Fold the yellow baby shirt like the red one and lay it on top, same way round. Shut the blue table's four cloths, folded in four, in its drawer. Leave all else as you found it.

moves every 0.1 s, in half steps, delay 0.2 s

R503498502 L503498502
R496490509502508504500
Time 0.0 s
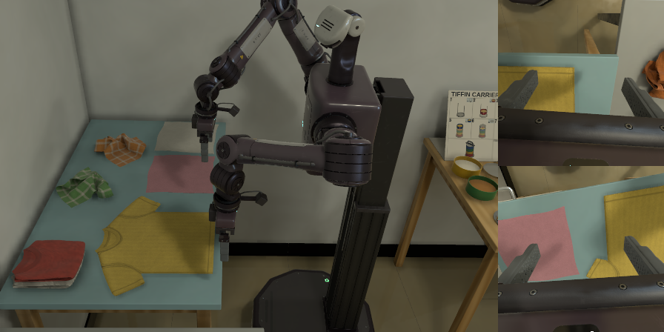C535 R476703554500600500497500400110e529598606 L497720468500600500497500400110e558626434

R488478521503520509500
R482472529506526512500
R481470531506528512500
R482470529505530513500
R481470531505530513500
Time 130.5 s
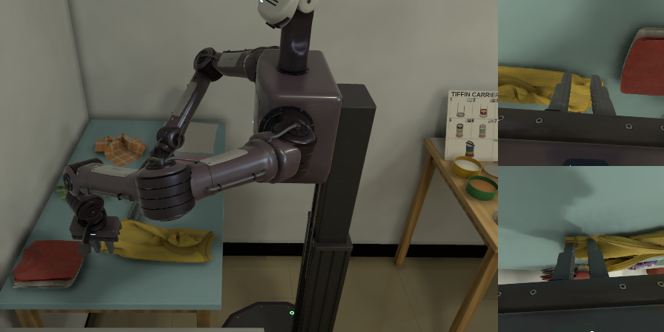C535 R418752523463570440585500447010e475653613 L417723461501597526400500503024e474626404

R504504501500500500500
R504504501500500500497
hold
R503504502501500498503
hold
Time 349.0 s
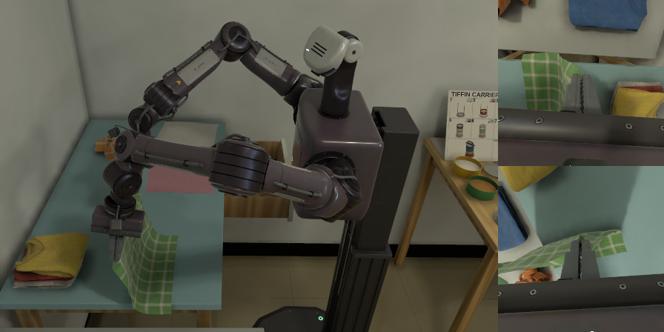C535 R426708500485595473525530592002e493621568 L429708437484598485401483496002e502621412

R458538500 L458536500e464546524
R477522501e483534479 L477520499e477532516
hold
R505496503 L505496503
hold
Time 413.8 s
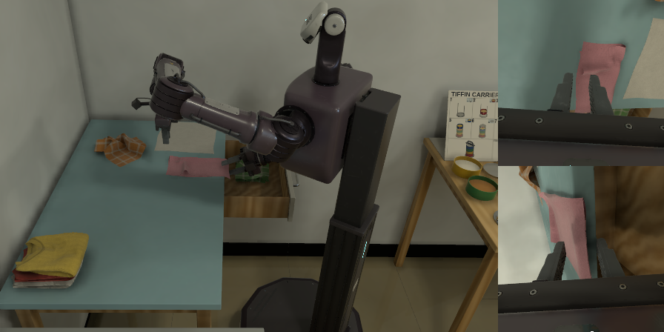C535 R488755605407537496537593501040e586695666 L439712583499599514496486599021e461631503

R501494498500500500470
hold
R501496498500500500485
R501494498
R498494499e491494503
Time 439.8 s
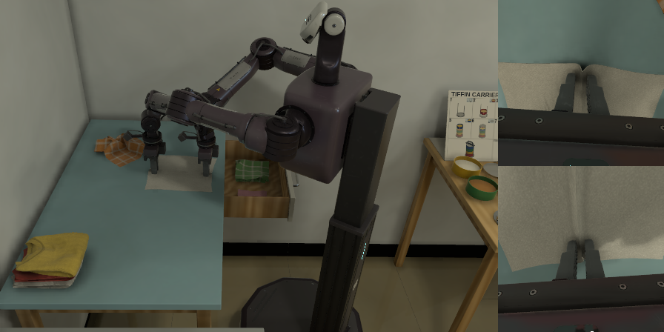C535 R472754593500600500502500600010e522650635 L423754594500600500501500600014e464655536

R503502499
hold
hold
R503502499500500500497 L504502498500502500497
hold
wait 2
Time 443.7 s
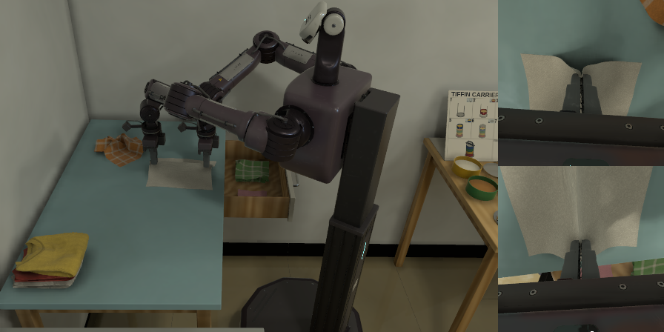C535 R472744593500600500502500600002e524644637 L424744594500600500502500600002e463649535

R512452501500498500500 L511452495500498500500
R509454501 L511454495
R509454501501498498500 L509454497500498500500
R512458501501496498500 L511456495500496500500
R520468492 L521466488
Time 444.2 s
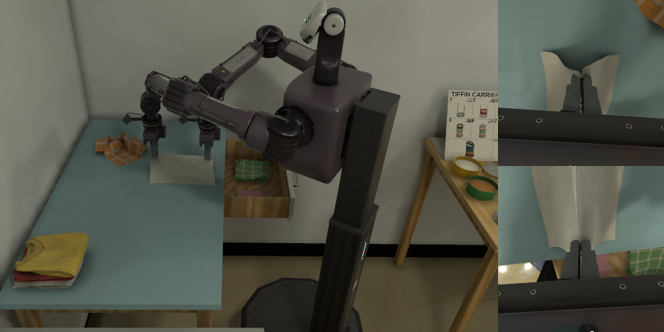C535 R473734593500600500500500600002e526637639 L425734593500600500500500600002e463642531

R532480485500498500500e510486507 L534480479500498500500
R537484482e511476502 L537484474
R538484480500498500500e511470498 L537484474500498500500
R538486480e510478500 L538484477e499482477
R537486482498498499500e508488503 L538486477498498499500e500482478
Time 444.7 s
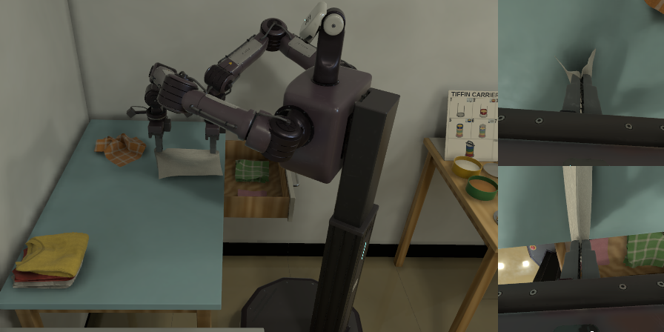C535 R480727590500600500498500600002e530631640 L432727589500600501498499600002e461637521

R536484483498496499500 L538484477498496499500
R535486485 L534488479
R523492491 L521492488
L508496496
hold
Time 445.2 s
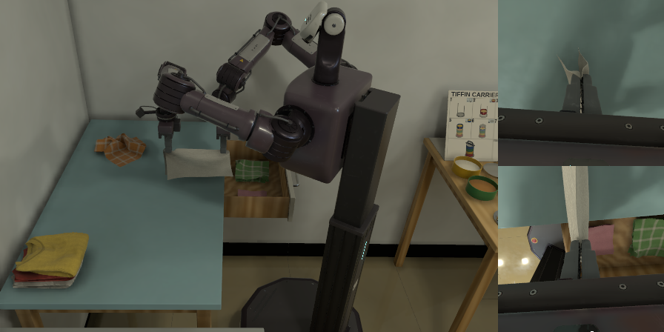C535 R489723585500600500496500600002e532628641 L441723583500600500496500600002e461633514

hold
hold
hold
hold
hold
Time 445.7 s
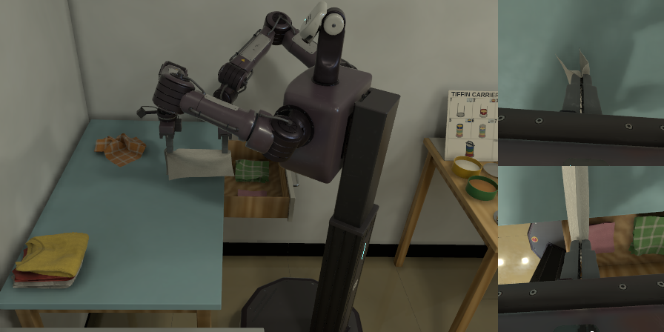C535 R489723585500600500496500600002e532628641 L441723583500600500496500600002e460633514

L503498499
hold
R503498499502500501500
hold
hold
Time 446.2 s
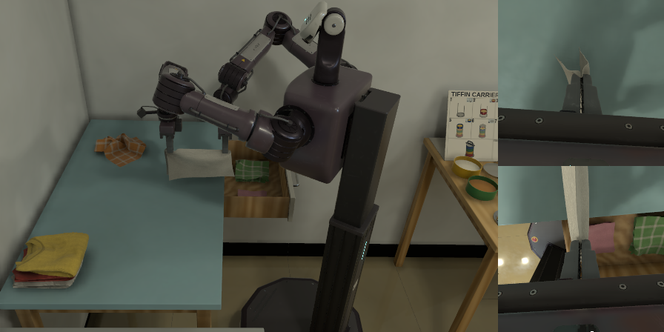C535 R489723585500600500496500600002e531628641 L441723583500600500496500600002e461633514

R503516514493500500500 L503516514499500502500
R502532528488500499500 L502532528497500501500
R502538540484500499500 L502538540494500501500
R500536546483500500500 L500534546494500501500
R500534546483500500500 L500532546
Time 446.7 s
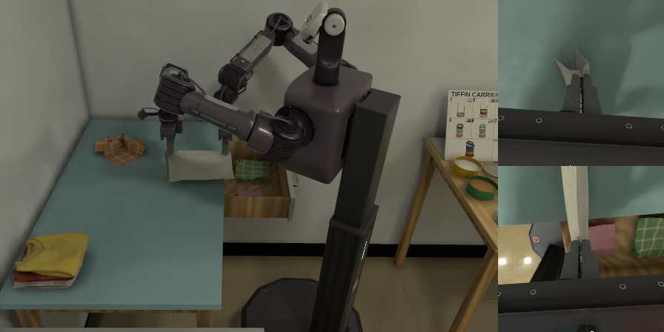C535 R489728589500600495496505600002e535633647 L441728587500600498496502600002e461637522

R502534543486500500500 L500532542497500501500
R502532536488500499500 L502532536497498501500
R502530533488500499500 L500530532497500501500
R500528532488500499500 L500528529497500501500
R501528530487500501500 L501528530
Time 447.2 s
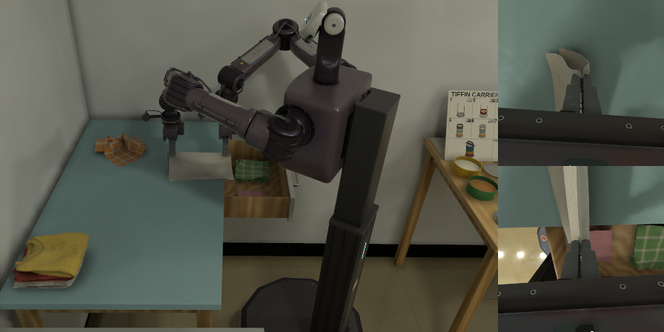C535 R489738602501598479496521598002e543641658 L441738600501600494496506600002e465644538

R501528530488500499500 L501528530497500501500
R501528530488500499500 L500528529496500502500
R500528529487500501500 L501528527
R501528527486500500500 L500528524499500502500
R500526524487500498500 L500528522497500501500
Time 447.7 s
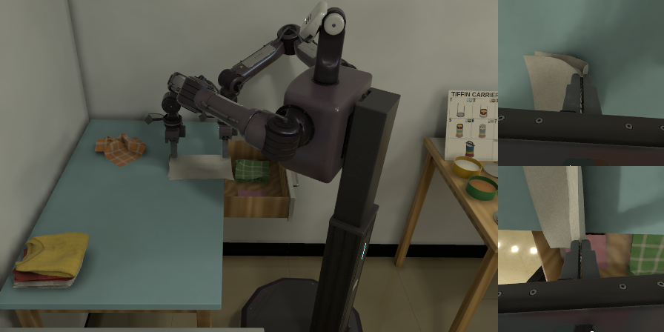C535 R488746610501595469496531595002e548647663 L440746608500600491496509599002e473653551

R500526524488500499500 L500524522e558552557
R501516513493500500500 L503512514e538534533
Le513514514
L501498491
R501498496
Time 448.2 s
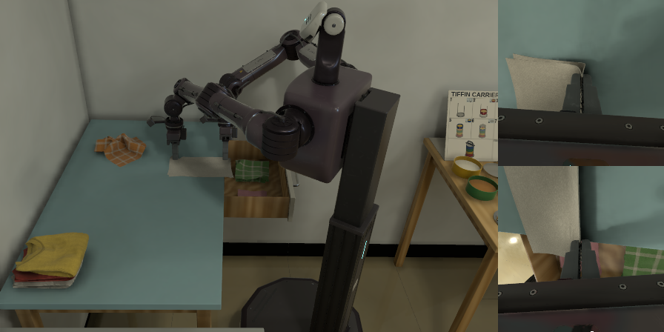C535 R488752616502591459496541591002e551651665 L440752615500599489496511599002e483661561

hold
hold
R503498499500500500510 L505498493500500500510
R502496497500500500512 L503496492500500500512
hold
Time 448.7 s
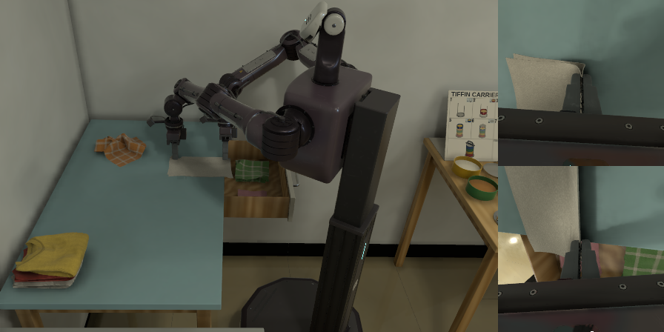C535 R488752616502591459496541591002e551651665 L440752614500599490496510599002e483661561

R502496497 L503496492
hold
R500494500 L506494495
R499480504 L506480495
R499466512e504478501 L505464496
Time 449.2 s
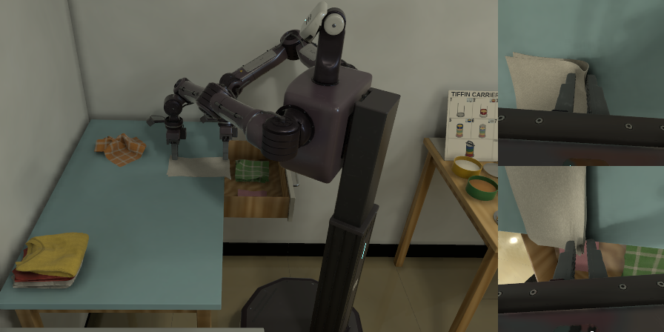C535 R488752616502591459496541591014e551651665 L440752614500599489496511599014e483661561

R501460516e506474499 L502456497e502474501
R503462514500502500503 L503456495500498500500e498466499
R506476502495512504500 L500464483503486499500e481470482
R511488491489524509505 L498472472506474499503
R515492486488528511500 L495474468507470500500
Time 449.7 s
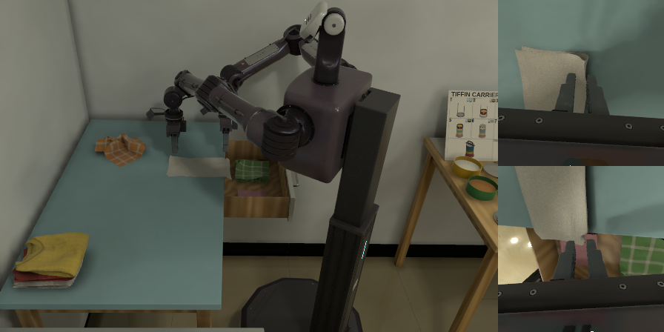C535 R489743619499591458499542591014e556646667 L439741614500600490491510599014e480652558

R515492486489528512507 L495474468506470502504
R513492485488528511500 L495474468506470502500
R514492487488528511500 L496474471507470500500
R514492487488530511500 L493474471507470500500
R514492487488530511504 L493474471506470502503
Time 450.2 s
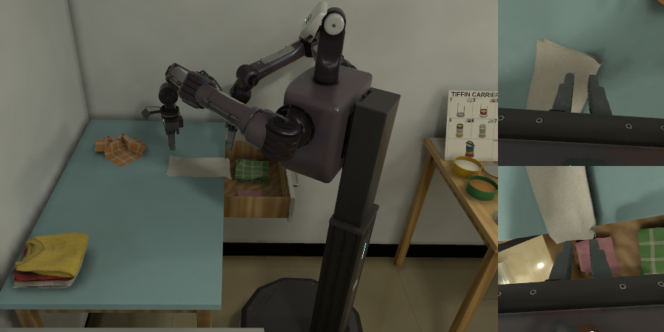C535 R492741617479585451516552584021e574653674 L438735607501600496466504594018e468645543

R514492487488528511500 L493474471506470502500e482484459
R512492489488528511500 L495474472507470500500e486482464
R514492490488528511500 L493476471507470500500e487484462
R514492490489528512504 L492476473507470500500
R511498488490526510500 L491480474503470499500e495490479
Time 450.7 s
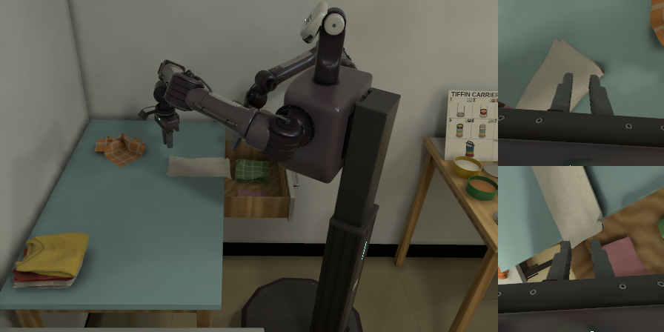C535 R495739614457576451532564570025e592658675 L435728601500600503440498580021e463640530

R508504488490522508500 L489484478500470500503e502486494
R506506492492518509500 L486486481498470499500e502492497
R506508492492518509500 L486486481498470499500e499500497
R505508489493518507500 L485486480498470499500e501496498
R505508489493520507503 L486486478500470500500e504486498
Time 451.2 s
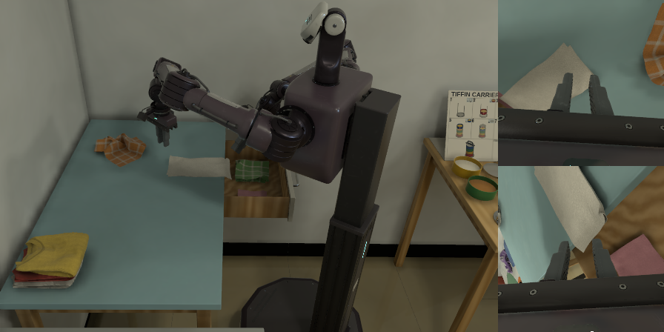C535 R498740612439566456540574554029e601662674 L432723594499600504418497557024e462637524

R507506490492520509500 L488486479500470500500e504486498
R508506491492518509504 L489486480498470499500e500500500
R506506492493518507500 L486484481498470499500e499502497
R504508491493520507500 L486486481498470499500e502496497
R505508489493520507500 L485486480498470499500e503494499
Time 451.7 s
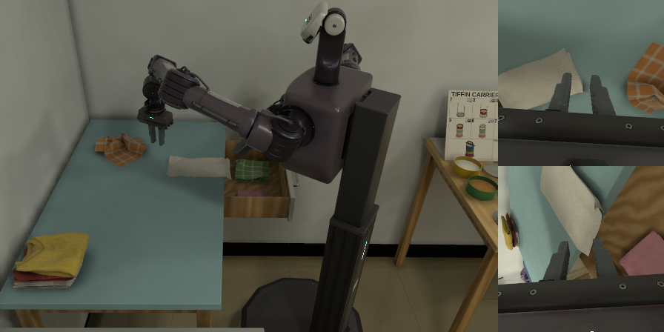C535 R499742610427558464544580541033e605665673 L428719590499600503405498531024e462634522

R507506490492518509500 L488486479500470500500e503492499
R508506491492518509500 L488486479500470500500e502494501
R507508493493520507503e495528497 L488486479498468499500e503494502
R506508492493520507500 L486484481498468499500e504494505
R507508493492518509504 L488486482500470500503e503494502
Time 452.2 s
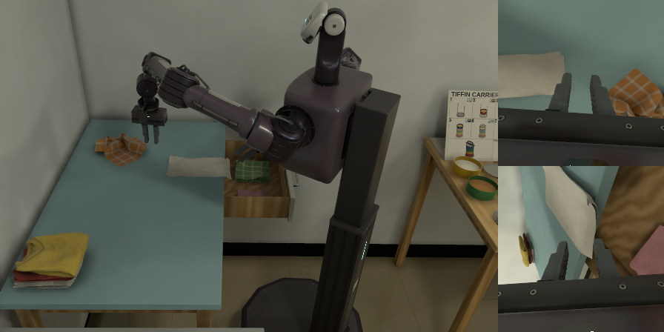C535 R500744608418551473544586527033e604671672 L424716585499600502400499504024e462632520

R507506493492518509500 L486486481500470500500e502496501
R508506491493520507500 L488486479498470499500e502496504
R508508491493520507500 L488486479499470497500e504496505
R507508493493520507503 L488486479498470499500e505494506
R507508493493520507500 L489486480500470500500e502494504
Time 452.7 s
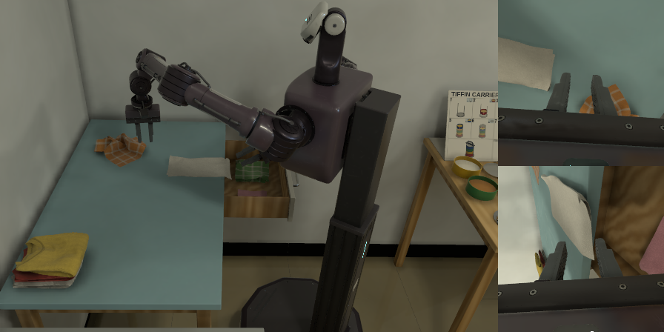C535 R502747606411543485542590513037e600680671 L420712581499600501403500475027e463629519

R507506493493518507500 L490486483500472500500e502496504
R506504495497510505500 L494492488500482500500e502500508
L499496494
hold
hold
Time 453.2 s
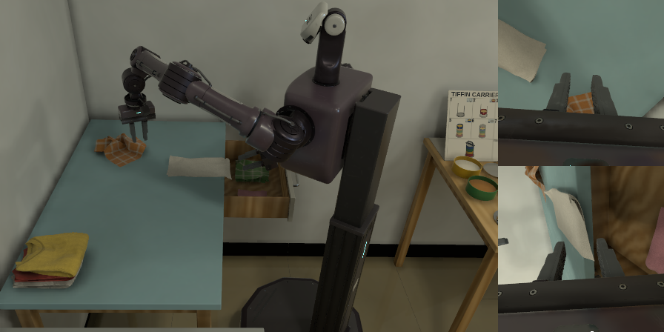C535 R504749605407538496538593502040e596689668 L417709577500600500411500454027e464628519

R501498498
hold
R499498497
L501500496
R499498497
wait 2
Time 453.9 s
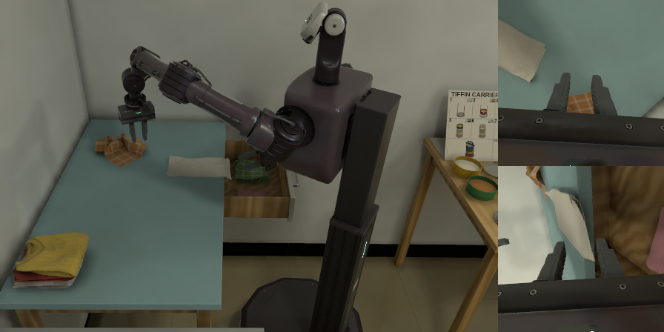C535 R503748605407538496538593502040e596689668 L416710577500600500411500454027e464628519

hold
R475514497
R449528496
R447526495
R457516495500502500500
R463512497
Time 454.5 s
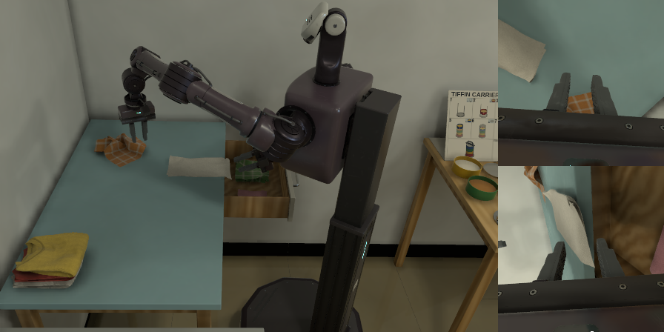C535 R495753605407538496538593502040e590693667 L416710577500600500411500454027e464628519

R468510497 L504496498
R482504498
R494500498500500500490
R501498498
R503496499500500500480
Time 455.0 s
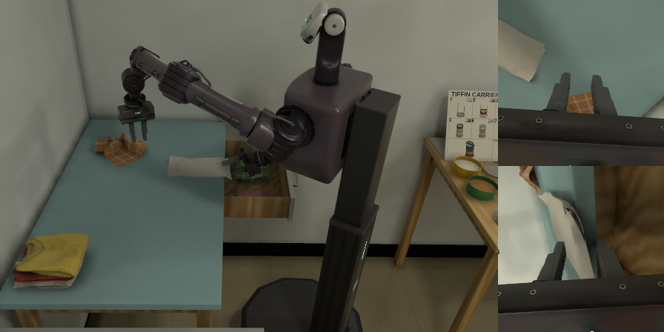C535 R488755605407538496537593502040e585695666 L416709577500600500411500454027e464628519

R503494499
R501494498500500500470
hold
R502496497500500500487
R501492498
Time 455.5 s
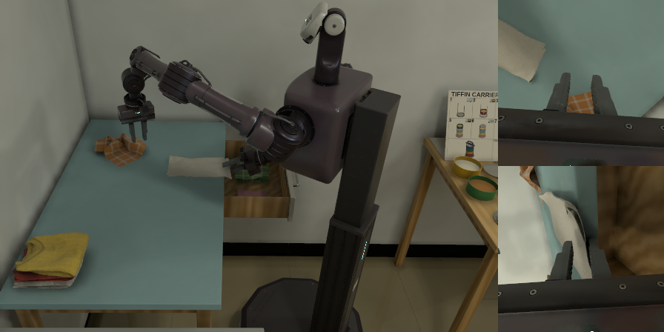C535 R488755605407538496538593501010e585695666 L416709577500600500411500454027e464628519

hold
hold
hold
hold
hold
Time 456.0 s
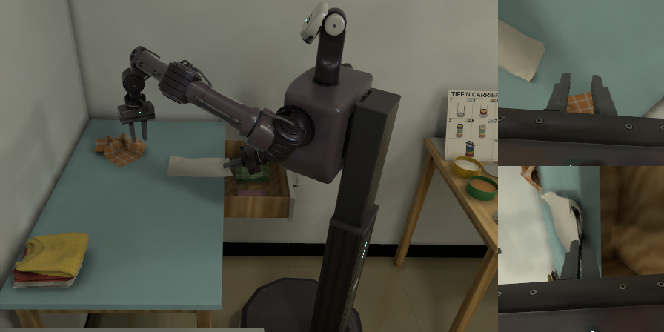C535 R488754605407537496537593501002e585694666 L416709577500600500411500454027e464628519

hold
R501496498e492492504
R497480498501500491500
R494462498501500481500
R495454497501498477500
R498456496502498480500
R499472497501500488500
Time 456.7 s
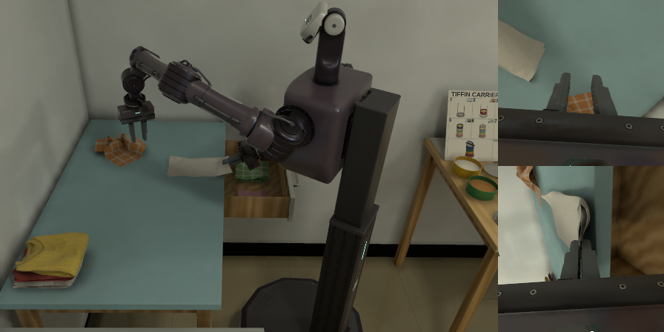C535 R486746604413550496549587502002e585687669 L416710577500600500411500454027e464628519

hold
hold
hold
hold
hold
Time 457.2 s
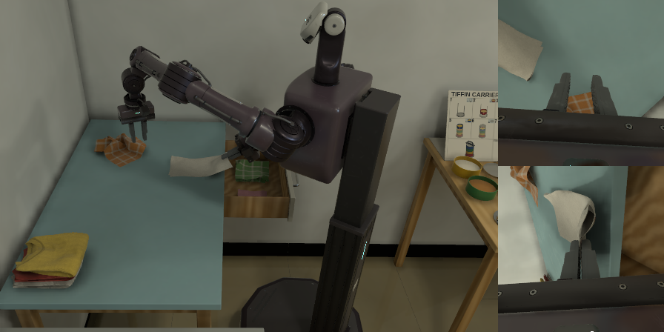C535 R486744604415552496552585502002e586684671 L416709577500600500411500454027e464628519

R504500498
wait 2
R501500498501500498500
hold
R501498498500500500500
hold
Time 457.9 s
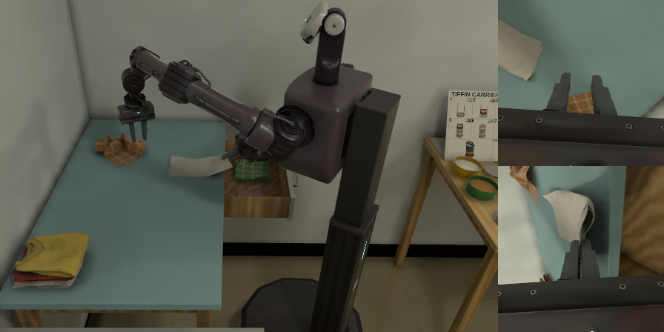C535 R486744604415553496553585503002e586684671 L416709577500600500411500454027e464628519

R498488496500500493500e488480506
R491476496500500483500e482464512
R486470495499500480500e472458512
R489470498502500480500e458458508
R489470498503498478500e443462502
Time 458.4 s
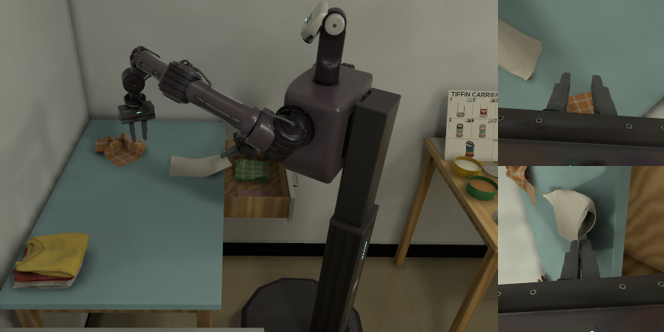C535 R485740604420559496559581502002e582678672 L416709577500600500411500454027e464628519

R491470499501500477500e431462498
R490468500501500477500e423454488
R486460500503500471500e410450482
R483452500502502465500e407440473
R481448499502502462500e415430468
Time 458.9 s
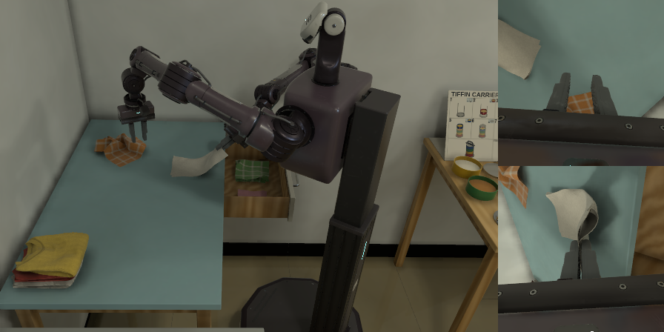C535 R481731604433574496574567504002e564666671 L416709577500600500411500454027e464628518

R485448497502500465500e433424466
R492452497500500468500e454428471
R497456498497500473500e471438475
R498458499495498475500e478442475
R498460499495498475500e481446475
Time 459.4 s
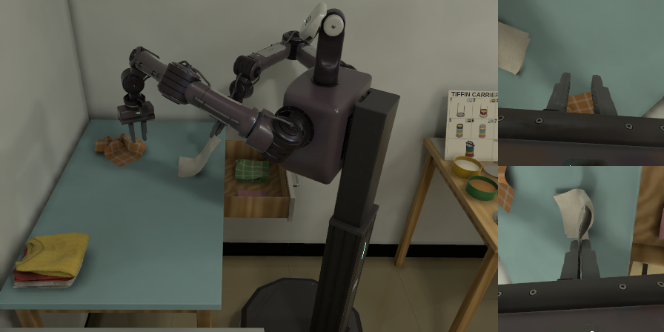C535 R476717604459591497591541504002e548646663 L416709577500600500411500454027e464628518

R496458499495498475500e480446469
R496458499497498473500e478448465
R497456498497498473500e477448460
R504460498496494478500e484450463
R517468500500484486500e499452473
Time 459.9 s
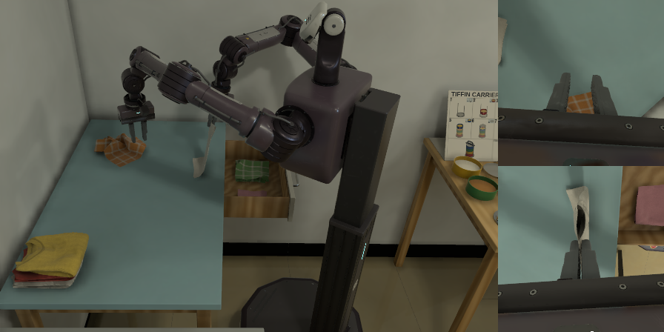C535 R474706604482598493598518504002e543631654 L416709577500600500411500454027e464628518

R527478504505474493500e512456482
R533482505507468497500e517458485
R534482504507468497500e517460485
R531482504505468496500e519460484
R531482504505468496500e521460480
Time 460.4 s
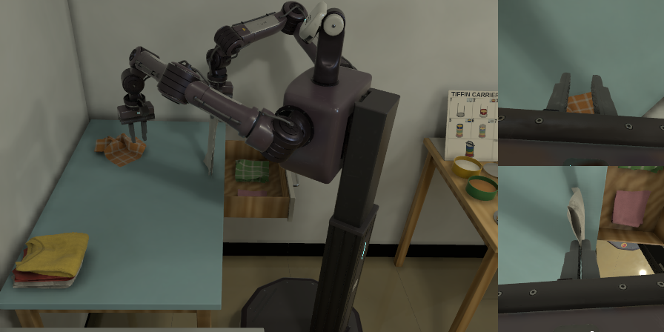C535 R480699605494600493597508525002e547618649 L416709577500600500411500454027e464628518

R531482504508470496500e519462479
R532482503508470496500e516470484
R532482503505468496500e514480490
R533486505505468496500
R533492505504468498500
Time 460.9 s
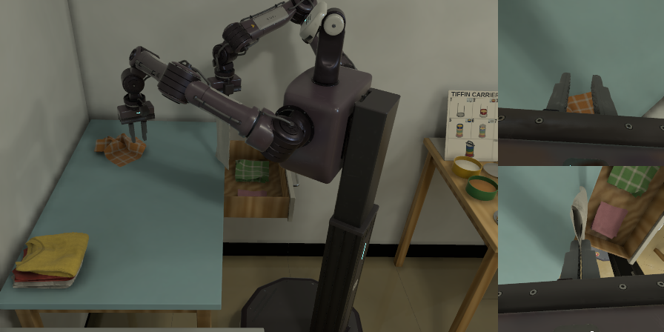C535 R488694606499600498585502553002e553609645 L416709577500600500411500454027e464628518

R535500505500466500500
R537502503500466500500
R537502503500468500500
R537502503500466500500
R537504503500466500500
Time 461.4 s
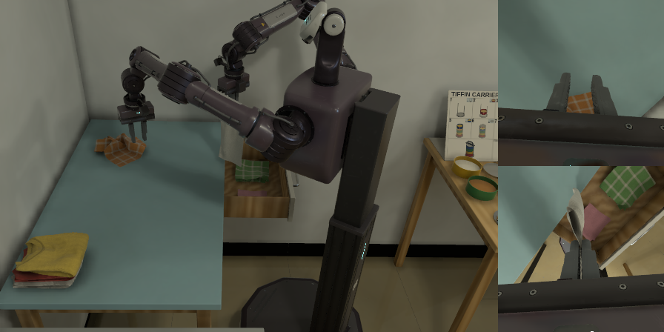C535 R497693607500600500564500577002e560607648 L416709577500600500411500454027e464628518

R535504502500466500500e523496509
R534502504500466500500e524496507
R535502505500468500500e525498510
R537504503500468500500
R537502503500466500500
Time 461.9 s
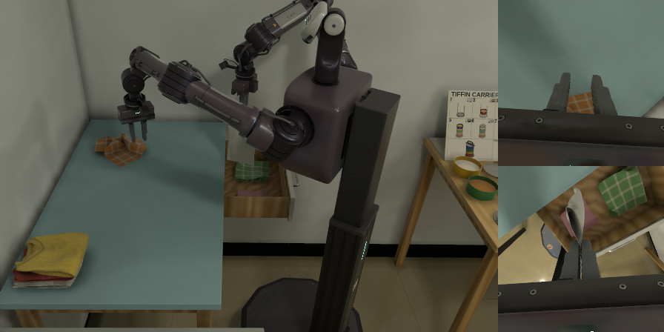C535 R507694608500600500533500594002e567606651 L416709577500600500411500454027e464628518

R534510504501466498500
R527532507501472498500
R522550510500476500500
R519558511500478500500
R518556510500482500500
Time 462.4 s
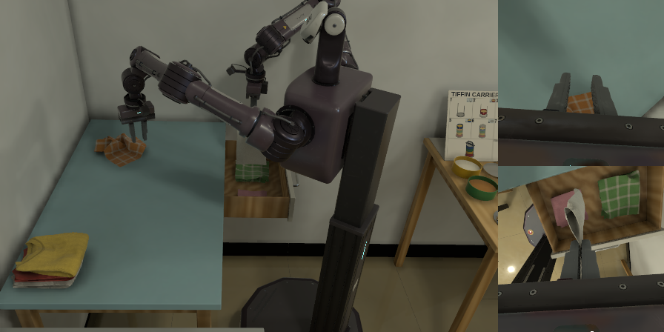C535 R514700610500600500507500600002e571609655 L416709577500600500411500454027e464628519

R511550505499490502500
R504544501499496502500
R502544501
R500544500
R500544500
